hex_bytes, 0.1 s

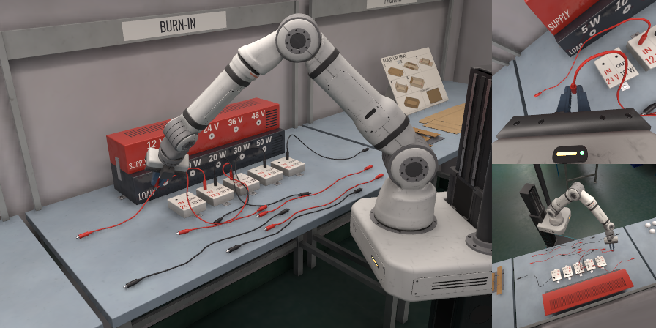R -273 563 1227, -43 78 45, 90 32 30, 11. Base. Camera 708, -1 39 92, 100 4 0

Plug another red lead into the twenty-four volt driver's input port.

8B58E287F80B8A36CFFF2800800800
